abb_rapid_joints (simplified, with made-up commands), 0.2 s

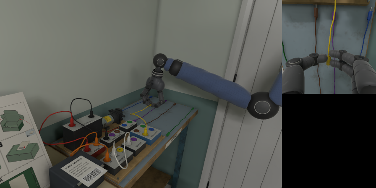R joints 23 3 25 85 -32 -103 34, 815 -460 885, 9 -3 -100, 88 -47 9, 3, tips 0 -15 158, 15 9 160, -15 13 160. Torso joints 932. Base. Camera 742 553 1304, 13 -94 -33, -98 -16 8
MoveAbsJ [23.3,2.7,25.4,84.7,-31.7,-103.1,33.8], v10, fine, tool0;
g_MoveTo 3.5;
Set_thumb [0.0,-15.1,158.0];
Set_index [15.2,8.7,159.8];
Set_middle [-15.2,13.1,159.9];
Set_torso [932.3];
Set_base [0.0,0.0,0.0];

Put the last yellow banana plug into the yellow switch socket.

MoveAbsJ [21.6,1.1,24.9,93.1,-31.0,-103.5,35.6], v300, fine, tool0;
g_MoveTo 0.0;
Set_thumb [0.0,-9.5,155.4];
Set_index [15.2,3.4,157.2];
Set_middle [-15.2,7.9,157.5];
